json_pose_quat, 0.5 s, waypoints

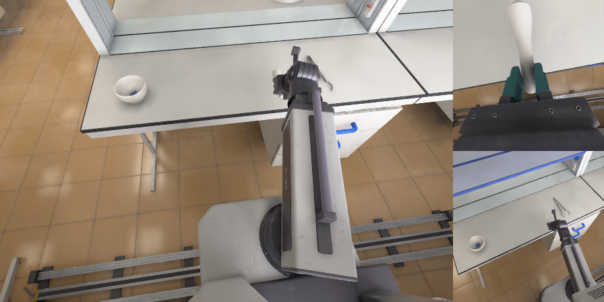R 551 -113 105, 58 -2 -82, -5 -100 0, 21. Camera 20 162 648, 48 -6 -88, -13 -99 0
{"arm": {"position": [0.551, -0.113, 0.105], "rotation": [0.006, 0.953, -0.022, 0.302], "gripper": 0.021}}

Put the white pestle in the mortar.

{"arm": {"position": [0.551, -0.113, 0.127], "rotation": [0.005, 0.955, -0.022, 0.294], "gripper": 0.000}}
